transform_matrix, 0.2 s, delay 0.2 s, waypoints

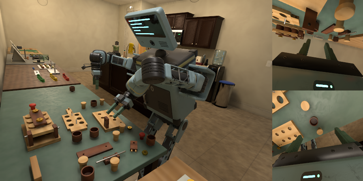R 352 -376 171, -1 0 -100, -28 -96 0, 110. L 434 0 123, 84 10 -54, -12 99 0, 48. Base. Camera 831 620 512, -64 -71 -31, -76 64 10
right matrix: 0.961 -0.276 -0.005 0.352 -0.276 -0.961 0.000 -0.376 -0.005 0.001 -1.000 0.171; gripper: 0.110
left matrix: -0.533 -0.124 0.837 0.434 -0.069 0.992 0.103 0.000 -0.843 -0.003 -0.537 0.123; gripper: 0.048
base: 0.000 0.000 0.000

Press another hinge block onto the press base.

right matrix: 0.965 -0.264 0.000 0.352 -0.264 -0.965 0.005 -0.376 -0.002 -0.005 -1.000 0.171
left matrix: -0.555 -0.277 0.784 0.431 -0.161 0.961 0.226 0.026 -0.816 -0.001 -0.578 0.113
base: -0.001 -0.001 -0.001
